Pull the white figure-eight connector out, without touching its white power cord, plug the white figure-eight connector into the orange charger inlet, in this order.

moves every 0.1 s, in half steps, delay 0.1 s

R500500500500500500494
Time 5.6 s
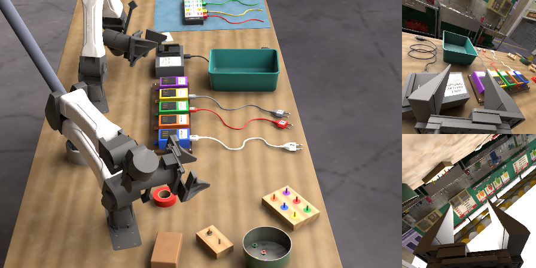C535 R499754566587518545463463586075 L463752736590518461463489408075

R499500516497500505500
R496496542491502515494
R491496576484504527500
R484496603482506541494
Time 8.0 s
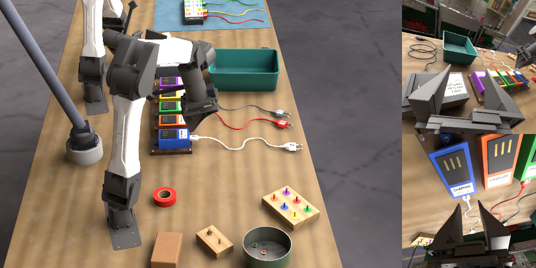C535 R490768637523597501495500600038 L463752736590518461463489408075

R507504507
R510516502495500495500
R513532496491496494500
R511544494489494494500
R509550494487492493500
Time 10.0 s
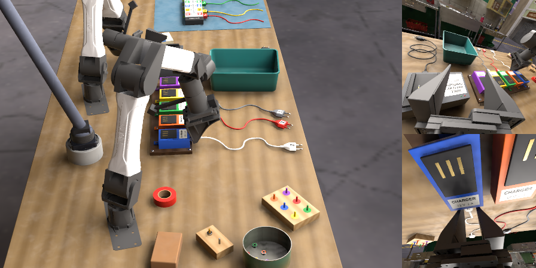C535 R493778636528596494492508599026 L463752736590518461463489408075

hold
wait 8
R541492508505500483500
R581484514511504465500
R621468516516524448500
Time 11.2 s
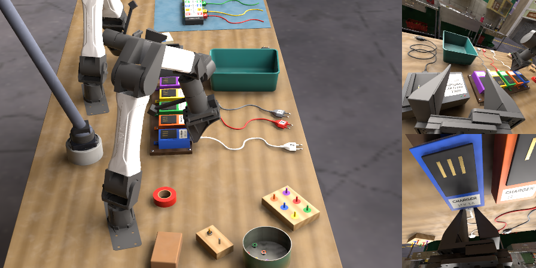C535 R493778635529596494492509599017 L463752736590518461463489408075

R655452519522540433500
R656450525518524432500
R653452533513500435500
R655452529517516434500
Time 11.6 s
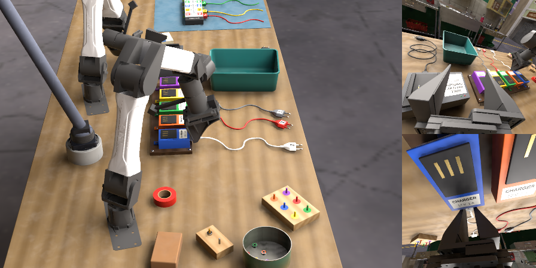C535 R494778636530595494495508600017 L463752736590518461463489408075

R662452524521542435500
R659452530519530435500
R657452540513498435500
R657452542513492435500
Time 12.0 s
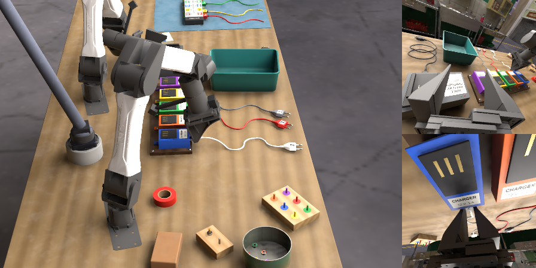C535 R494778636530595494495508600017 L463752736590518461463489408075

R655452539515502436500
hold
hold
R654456527519534436500
R651460520520548439500
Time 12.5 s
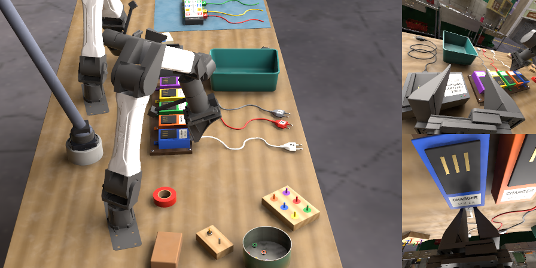C535 R494778636530595496486508599017 L463752736590518461463489408075

R637464527517526444500
R625468537512494449500
R618472530511506453500
R611474518511532455500
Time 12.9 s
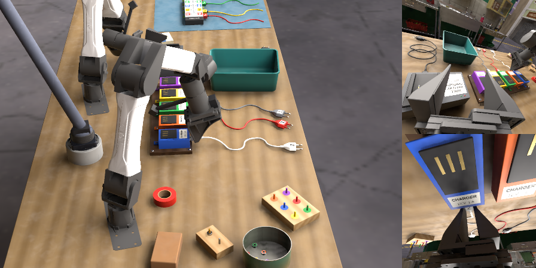C535 R494778636529596496489508599017 L463752736590518461463489408075

R602478522512520460500
R594480531509492463500
R595480527509502463500
R596480517510528461500
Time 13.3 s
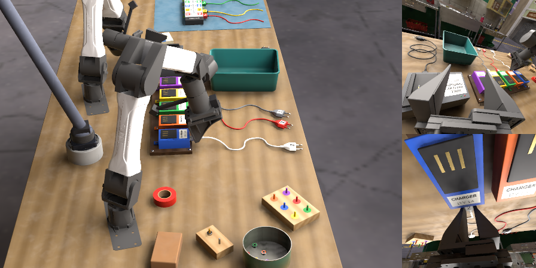C535 R495778636528596495489508599017 L463752736590518461463489408075

R595480523512520462500
R592480531511494464500
R591480533511488464500
hold
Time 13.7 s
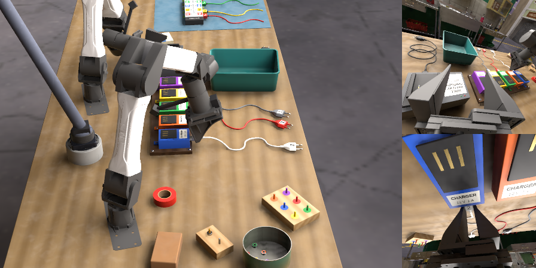C535 R495778636529596494492509599017 L463752736590518461463489408075

hold
hold
R534486515
hold
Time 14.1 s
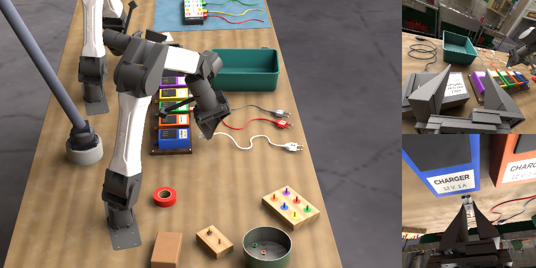C535 R503778638539592499488507599017 L463752736590518461463489408075

hold
hold
hold
hold
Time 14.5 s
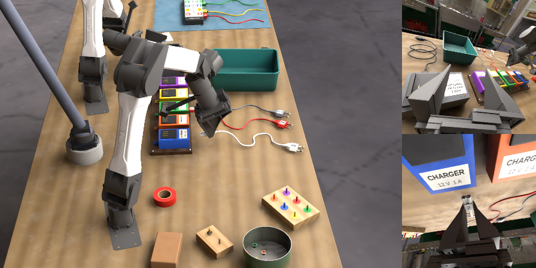C535 R504777639541591499488506599017 L463752736590518461463489408075

R520498522501504496500
R520504543498504500500
R514510564496506507500
R498514573493504513500
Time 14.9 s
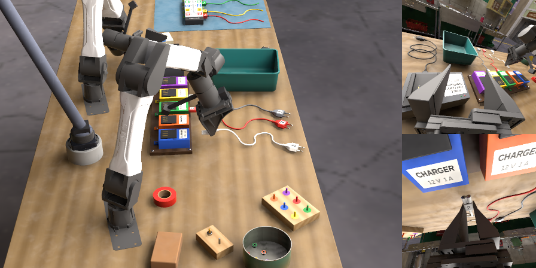C535 R505777643540592499489506599017 L463752736590518461463489408075

R478512569495504515500
R467510553495502513500
R464508527496502511500
R469506514496502507500
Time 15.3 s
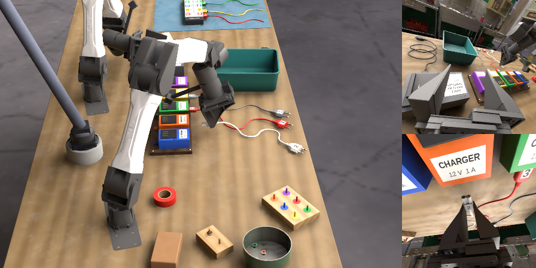C535 R504778654533594495491508599017 L463752736590518461463489408075

R476504507497502505500
R482504507
hold
hold
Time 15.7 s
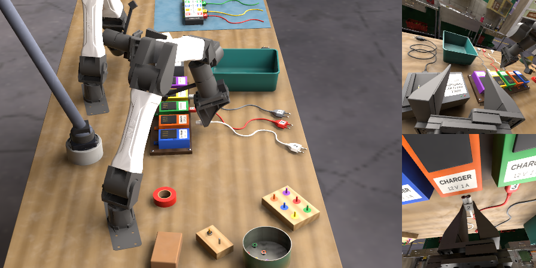C535 R500778655530595493492510599017 L463752736590518461463489408075

hold
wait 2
R480504498499500506500
R471502494
R469502494
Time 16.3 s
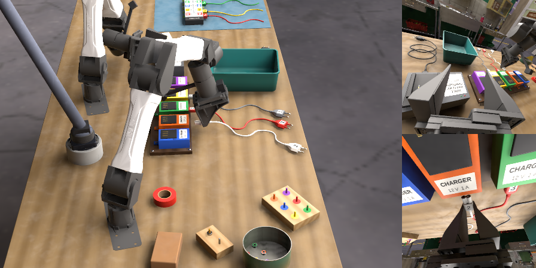C535 R499778655530595493492509599017 L463752736590518461463489408075

R474498497
R481490504
R485486505
R483486503504498503500
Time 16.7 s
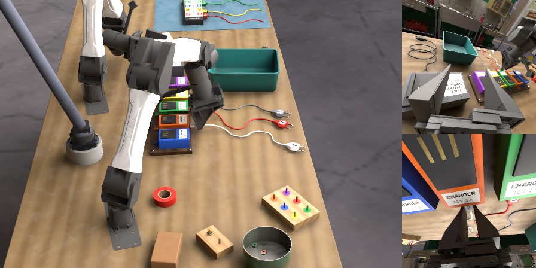C535 R495780654528595491492511599017 L463752736590518461463489408075

R478488498503498505500
R475488495501498506500
R471486494500498508500
R468484496
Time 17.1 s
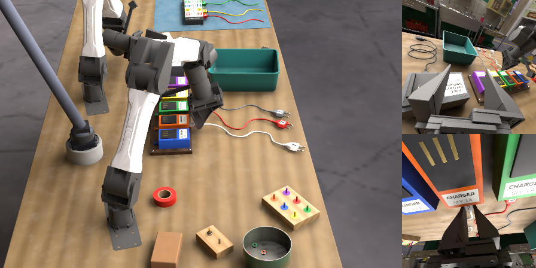C535 R495779654528596492492510599017 L463752736590518461463489408075

R468482498
R467480500502496509500
R467476504
R464474505504496509500
R464472507
